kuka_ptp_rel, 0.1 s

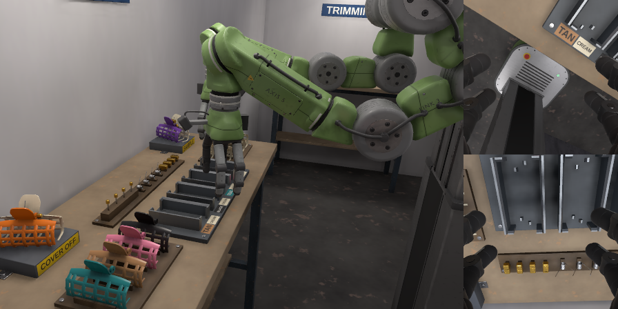R joints -11 -10 85 33 126 140 47, 518 -113 1011, 0 0 -100, 0 100 0, 93, tips 18 -56 147, 18 52 147, -18 52 147, -18 -52 147. L joints 3 -44 87 76 109 161 -132, 395 210 1013, 2 -2 -100, 54 -84 2, 92, tips 18 56 147, 18 -52 147, -18 -52 147, -18 52 147. Torso joints 786. Base. Camera 190 898 1333, 24 -90 -35, -96 -27 4

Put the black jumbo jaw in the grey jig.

R: PTP_REL {A1 0.00, A2 0.01, A3 -0.17, A4 0.08, A5 0.10, A6 -0.13, A7 0.09}
R: GRIP(77.3)
R: SET_thumb({thumb_x 0.0, thumb_y 3.7, thumb_z 0.0})
R: SET_index({index_x 0.0, index_y -3.5, index_z 0.0})
R: SET_middle({middle_x 0.0, middle_y -3.5, middle_z 0.0})
R: SET_ring({ring_x 0.0, ring_y 3.5, ring_z 0.0})
L: PTP_REL {A1 -0.22, A2 2.99, A3 -0.71, A4 -2.46, A5 1.72, A6 -1.94, A7 8.35}
L: GRIP(76.6)
L: SET_thumb({thumb_x 0.0, thumb_y -2.7, thumb_z 0.0})
L: SET_index({index_x 0.0, index_y 3.4, index_z 0.0})
L: SET_middle({middle_x 0.0, middle_y 3.4, middle_z 0.0})
L: SET_ring({ring_x 0.0, ring_y -3.4, ring_z 0.0})
SET_torso({t1 0.8})
